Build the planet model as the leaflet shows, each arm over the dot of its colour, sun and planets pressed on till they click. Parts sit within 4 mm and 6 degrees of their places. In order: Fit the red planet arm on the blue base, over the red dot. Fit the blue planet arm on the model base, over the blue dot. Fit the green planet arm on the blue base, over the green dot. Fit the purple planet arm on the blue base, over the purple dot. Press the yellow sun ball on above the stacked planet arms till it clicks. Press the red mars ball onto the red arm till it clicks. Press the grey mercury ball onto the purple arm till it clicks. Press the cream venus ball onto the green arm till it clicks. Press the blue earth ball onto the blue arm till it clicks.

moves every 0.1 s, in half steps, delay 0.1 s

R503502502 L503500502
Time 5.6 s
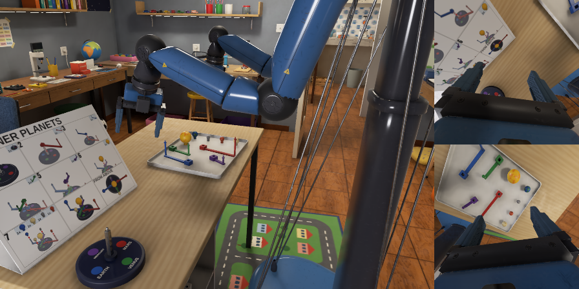C522 R490574567485599507466488593094e567542529 L441574460475595517595521522094e529540426

B500496496
B499486486
B499473473
B498463461
B497452451
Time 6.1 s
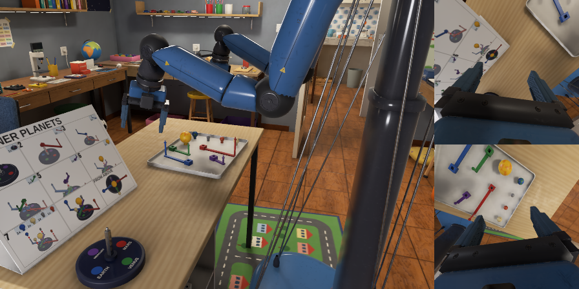C522 R498573579486599509472487595094e571542535 L443573474476595519596521517094e529540434

B496449450
B496453452
R494498490 B497461458
B498471467
L498502487 B498482479
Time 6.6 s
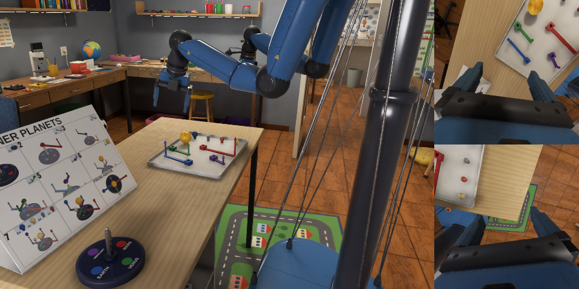C522 R530574619487599510489489599094e593542561 L457573527480596522598521499094e534540469

B499493492
hold
hold
hold
hold
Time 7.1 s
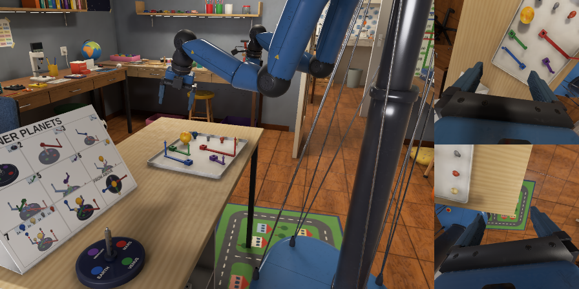C522 R535573622487599511492488599094e599542565 L459574531480595523598521497094e535540476

hold
hold
hold
hold
hold
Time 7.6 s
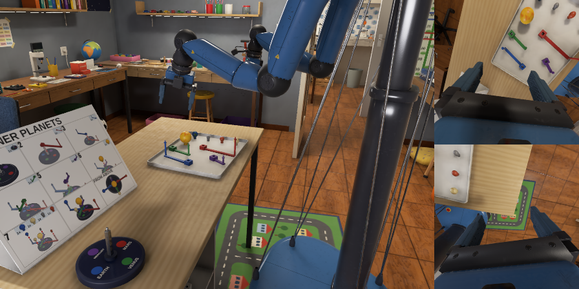C522 R535574622487599511492488599094e599542565 L460573532480595523598521497094e535540476

L498504499
R500512500e499510502 L500512500e500510500
R502526501e499524502 L502524501e500524500
R502540501e500536500 L502540501e500536500
R500552500e501540498 L500550500e501540498
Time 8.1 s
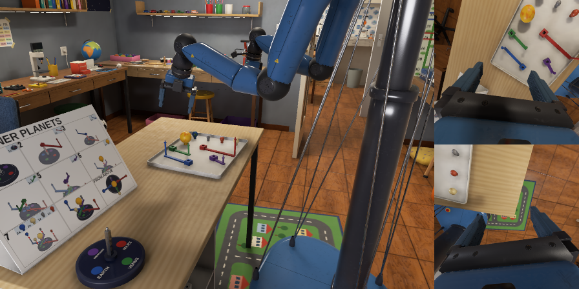C522 R535577622487599511492488599094e599545565 L460577531480595523598521497094e535542475

R498550499e501540498 L500550500e501540498
R500544500e500540500 L500546500e500540500
R500540500e499540502 L500540500e499540502
R501540498e499540502 L501540498e499540502
R500540500e500540500 L500540500e500540500
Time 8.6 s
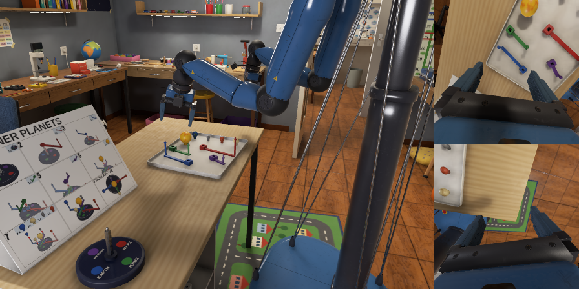C522 R535590622487599511492488599094e599556565 L460590531480595523598521497094e536554475

R500542500e499540502 L500542500e500540500
R500538500e499540502 L500538500e499540502
R500526500e495536504 L500526500e496536502
L500510500
hold
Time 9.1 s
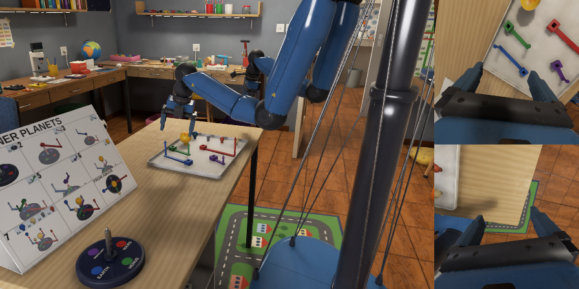C522 R535599622487599511492488599094e599567565 L460599531480595523598521497094e535565475

hold
hold
hold
L513512514493526508493
L525520529487552514485
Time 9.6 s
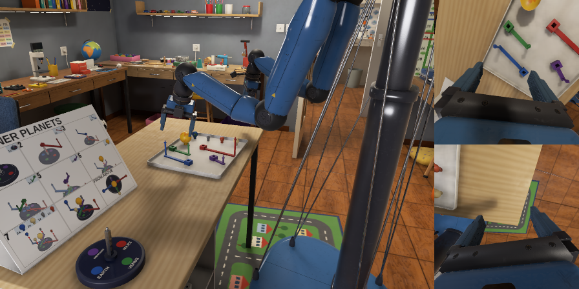C522 R535599622487599511492488599094e599567565 L460599532480595523597522494094e535565476

L532522533484562516500
L531520534484566516478
L531522534484566516500
L533524535484566516488
L533524535484566516500
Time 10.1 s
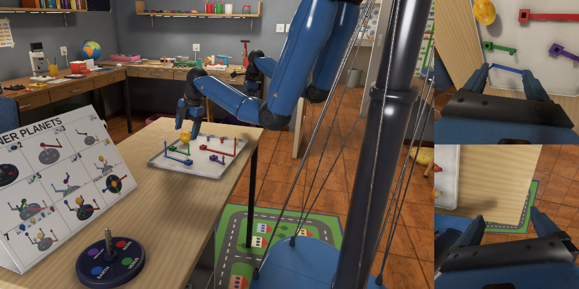C522 R535599622487599511492488599094e599567565 L468605541479596520571529436065e539566477

L533522535482566515493
L531522534482566515500
L531522534482568515492
L531522534482568515500
L533522535483566513492
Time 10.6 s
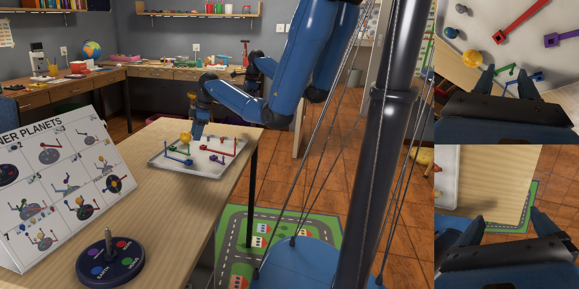C522 R535599622487599511492488599094e599567565 L477610551476596517512521403049e541566480

L533522535481566512500
L531522534481564512495
L527518530484556512500
L521516524488544509500
L511510513494526503500
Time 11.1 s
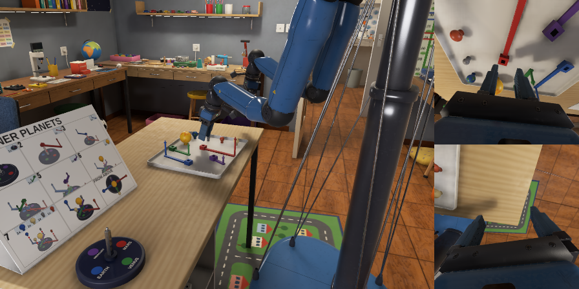C522 R535599622487599511492488599094e599567565 L485616560475596515454502411036e543565484

hold
L501502498500500500500
hold
L500504500
L495518504500498500500
